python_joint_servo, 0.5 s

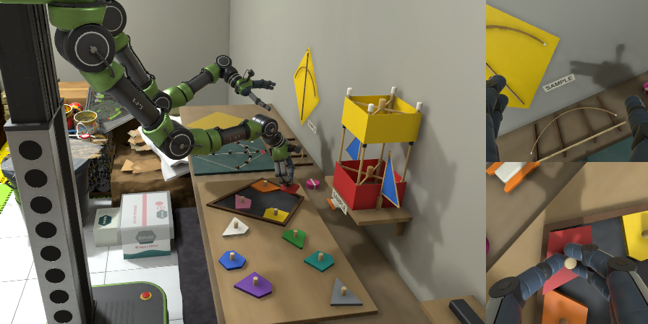R joints -24 31 61 -3 -51 149, 703 -5 88, 24 -31 -92, -68 -73 7, 2, tips 0 -11 144, 12 6 146, -12 11 147. L joints 30 22 90 60 -95 19, 708 376 283, 92 -17 -35, -30 -88 -36, 126, tips 0 75 145, 12 -74 147, -12 -74 147. Torso joints 665. Base. Camera 264 -1363 866, 17 88 -45, 98 -18 3
right.servo_j([-0.421, 0.541, 1.069, -0.054, -0.887, 2.602])
right.gripper.move(0.002)
right.move_thumb(0.000, -0.011, 0.144)
right.move_index(0.012, 0.006, 0.146)
right.move_middle(-0.012, 0.011, 0.147)
left.servo_j([0.525, 0.387, 1.570, 1.049, -1.666, 0.326])
left.gripper.move(0.126)
left.move_thumb(0.000, 0.075, 0.145)
left.move_index(0.012, -0.074, 0.147)
left.move_middle(-0.012, -0.074, 0.147)
torso.move(0.665)
base.move(0.000, 0.000, 0.000)

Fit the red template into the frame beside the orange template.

right.servo_j([-0.423, 0.566, 0.961, -0.115, -0.806, 2.684])
right.gripper.move(0.000)
right.move_thumb(0.000, -0.008, 0.143)
right.move_index(0.012, 0.007, 0.146)
right.move_middle(-0.012, 0.003, 0.143)
